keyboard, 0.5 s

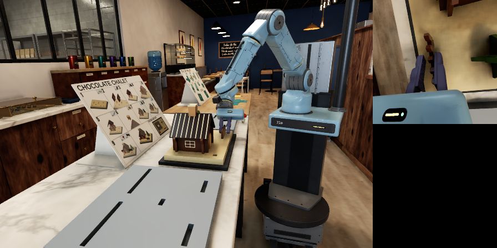R 129 260 828, -19 76 -63, -96 0 29, 17. Base. Camera 1132, -1 27 96, 100 5 0

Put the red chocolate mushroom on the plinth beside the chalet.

> d10 r37 w36 e3 z28
